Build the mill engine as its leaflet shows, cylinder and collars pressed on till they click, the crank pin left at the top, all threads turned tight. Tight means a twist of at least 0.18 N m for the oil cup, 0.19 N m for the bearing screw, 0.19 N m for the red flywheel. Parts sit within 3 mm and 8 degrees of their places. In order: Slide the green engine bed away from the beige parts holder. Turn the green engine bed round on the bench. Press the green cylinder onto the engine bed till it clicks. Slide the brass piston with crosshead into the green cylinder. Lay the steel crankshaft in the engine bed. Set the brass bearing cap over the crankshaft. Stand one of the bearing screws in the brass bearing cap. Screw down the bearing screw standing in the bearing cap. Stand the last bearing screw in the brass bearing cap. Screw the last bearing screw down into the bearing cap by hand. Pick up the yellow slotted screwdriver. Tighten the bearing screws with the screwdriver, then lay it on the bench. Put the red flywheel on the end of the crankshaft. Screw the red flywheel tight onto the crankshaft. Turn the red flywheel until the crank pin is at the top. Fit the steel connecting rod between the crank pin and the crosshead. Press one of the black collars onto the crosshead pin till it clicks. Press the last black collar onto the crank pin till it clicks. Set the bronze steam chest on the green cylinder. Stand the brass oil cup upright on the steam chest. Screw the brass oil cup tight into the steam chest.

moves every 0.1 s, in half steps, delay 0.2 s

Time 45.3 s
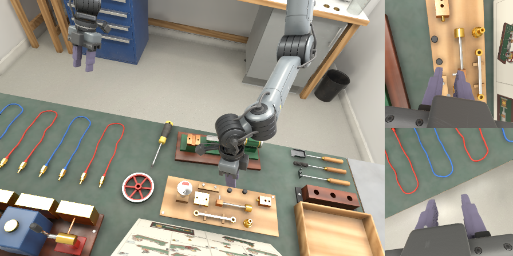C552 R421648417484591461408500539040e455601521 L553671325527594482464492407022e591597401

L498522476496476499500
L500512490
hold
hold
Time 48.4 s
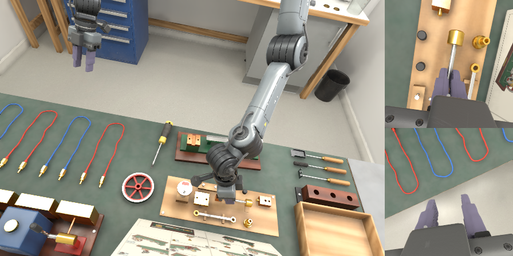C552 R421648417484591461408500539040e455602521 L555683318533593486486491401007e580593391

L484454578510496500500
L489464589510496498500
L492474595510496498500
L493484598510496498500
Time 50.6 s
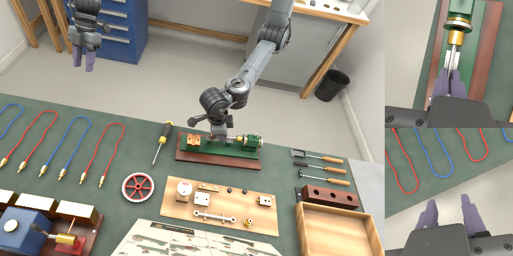C552 R421648417484591461408500539040e455602521 L552677374536593510494513401007e586607436

L499500496494500499500
L499500496487500499500
L501502498482500500500
L501502498478500501500
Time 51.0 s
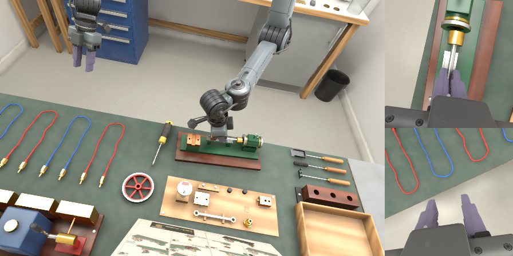C552 R421648417484591461408500539040e455602521 L553678373536593508494511401007e587607435

L504502499476500502500
L506502499480500501500
L516500498487500499500e544482487
L526500498e532488503
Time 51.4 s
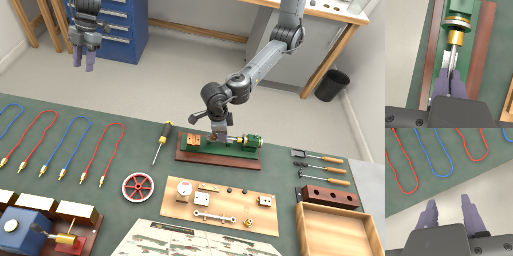C552 R421648417484591461408500539040e455602521 L553678373535594493493496400007e598605433

L534500498e525490510
L538500495e524490513
L534500496
L528498497
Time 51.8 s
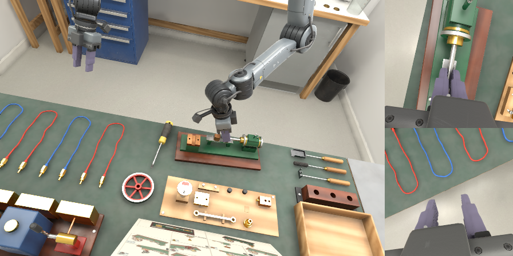C552 R421648417484591461408500539040e455602521 L557678373535593489493490401007e606602433

L520500497
L512500497
hold
hold
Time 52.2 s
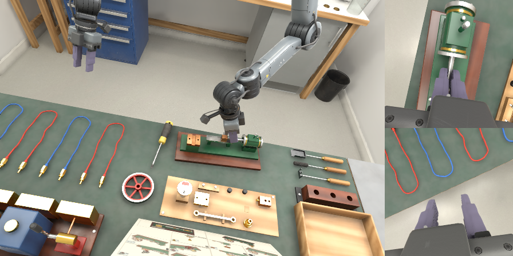C552 R421648417484591461408500539040e455602521 L563678373535593488493490401007e609600436

hold
hold
L504500499
hold
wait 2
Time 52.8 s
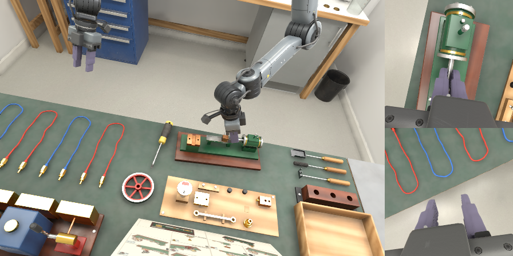C552 R421648417484591461408500539040e455602521 L564678373535593489493490401007e610600436

L501500498500500500510
hold
hold
hold
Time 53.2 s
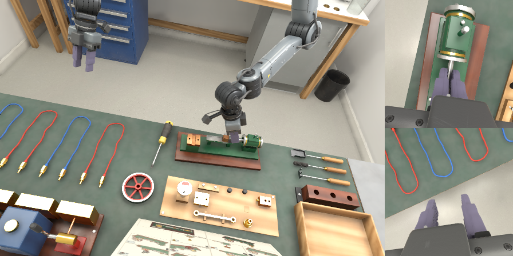C552 R421648417484591461408500539040e455602521 L564678373534593489494490401007e610600436

hold
hold
L497492503
L493482504500502498540
L486470503504510499540
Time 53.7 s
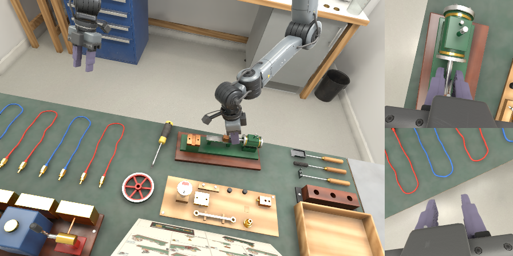C552 R421648417484591461408500539040e455602521 L564678373535593489493490401017e610600436

L479460499509522502540
L473460492518544506540
L469464481524564506540
L465470467525578508531
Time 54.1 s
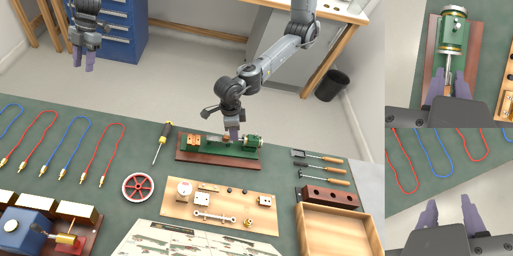C552 R421648417484591461408500539040e455602521 L561672373533594488485493401017e609601438

L460474454523584511500
L458476446521588511500
L455478443520590514500e388518480
L456480439515590513500e388510461
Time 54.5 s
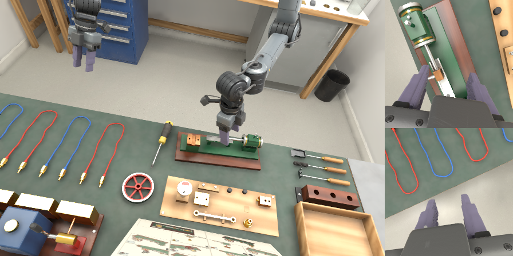C552 R421648417484591461408500539040e455602521 L554665366521597490435507425062e594606443

L453482435512590514500e400500446
L455484433508592515500
L453486435506592515500
L453490435502590516500
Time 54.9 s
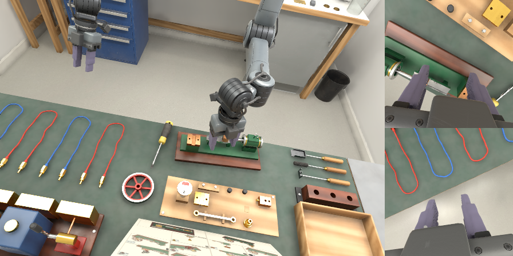C552 R421648417484591461408500539040e455602521 L544661353505600494401503484062e571608435

L453492435498590517500
L456494437494590518500
L456496439491590521500e494474423
L457500442487588522500e506474433
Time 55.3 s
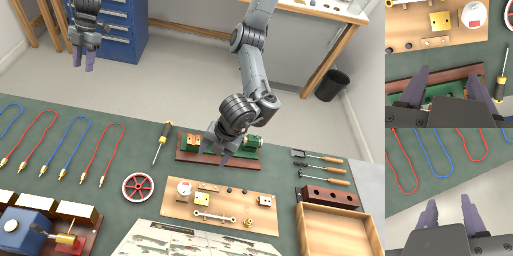C552 R421648417484591461408500539040e455601521 L534659338489599498414491551062e558604418

L459504450482586521500e522472431
L465510457480582521500e537472431
L472516468480576521500
L479516482483556516500
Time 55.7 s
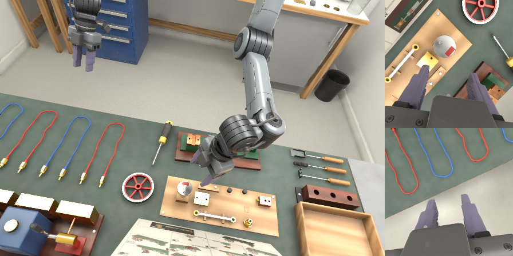C552 R421648417484591461408500539040e455601521 L524659326473596502467489594062e560598401

L487512491488536511500
L493506498495518505500
hold
hold
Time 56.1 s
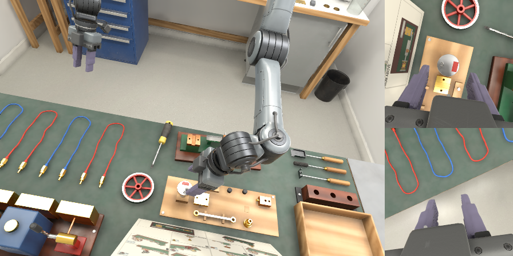C552 R421648417484591461408500539040e455602521 L519662321463593505511499599062e566593391

hold
L500504500
L498508500
L497520503
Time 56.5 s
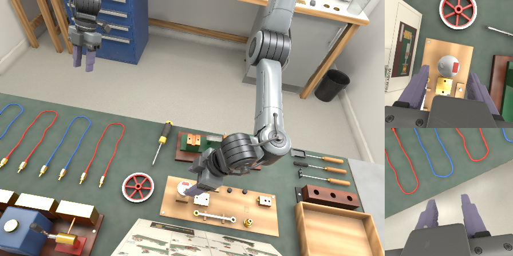C552 R421648417484591461408500539040e455602521 L519662320462592505514500599062e566592391

L493532506498500499500
L487542505
L483546506
L486538501
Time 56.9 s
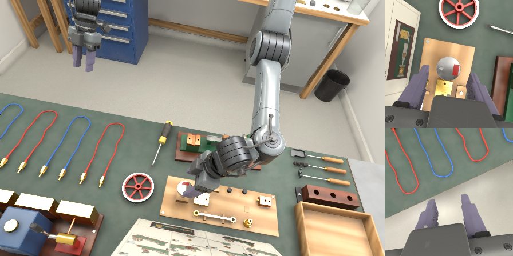C552 R421648417484591461408500539040e455602521 L518667321463593505513500599062e567593392

L490528502
L494516499
L496508501
hold
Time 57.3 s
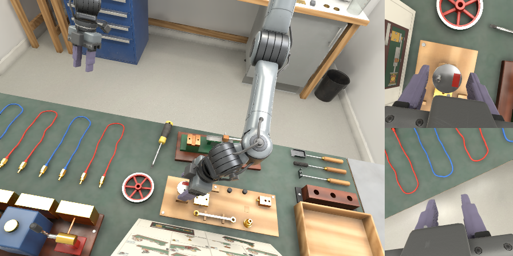C552 R421648417484591461408500539040e455602521 L515675322463593505513500599062e566592391

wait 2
L500500500500500500460
L500500500500500500460
L500500500500500500460
hold
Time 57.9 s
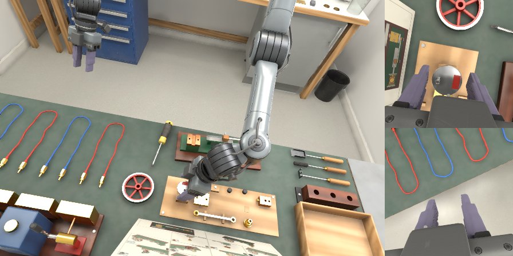C552 R421648417484591461408500539040e455602521 L515675322463593504513501599062e566592391

L500500500500500500460
L500500500500500500490
L500500500500500500490
L500500500500500500490
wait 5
L500494500
L500484500
L500464500496500501500
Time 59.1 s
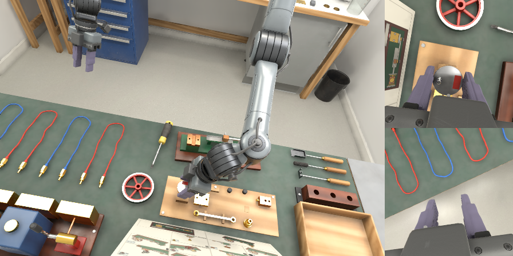C552 R421648417484591461408500539040e455602521 L515675322463593504513501599047e566592391

L503448503491500504500
L508434515483500508500
L512426526474502510500e514546583
L516432541466502512500e523550610
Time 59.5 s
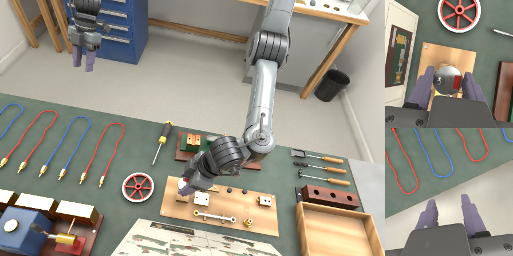C552 R421648417484591461408500539040e455602521 L515668322462592501513504599047e567595395

L518444557462502513500e540546630
L519458571458502514500e557538649
L517468580456502515500e568522662
L514480585456502513500e570502670
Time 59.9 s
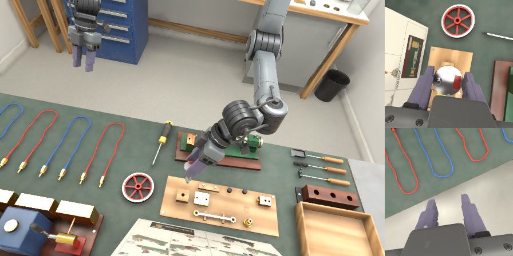C552 R421648417484591461408500539040e455601521 L519653331455587479513529595047e572605418

L514488585455500511500e561480668
L516498585455498509500e546464664
L516506585454496507500e526452650
L516514583454496507500e507446632
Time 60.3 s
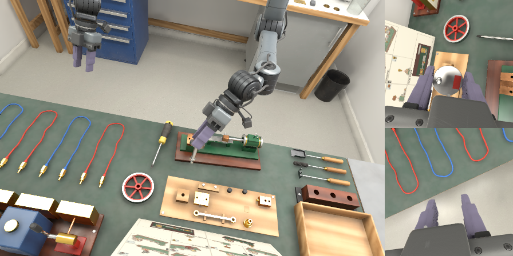C552 R421648417484591461408500539040e455602521 L522649349447571454510559580047e586606454

L514522581454496505500
L510532576454494505500
L508538568451492504500
L503548555451490504500
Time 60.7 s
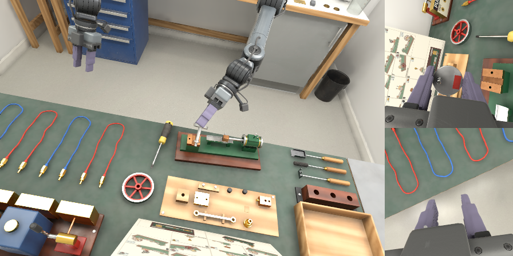C552 R421648417484591461408500539040e455601521 L525651367446549432505583556047e589595483

L498558542451488504500
L489560515455488503500
L485558496463490501500
L484544485473494500500
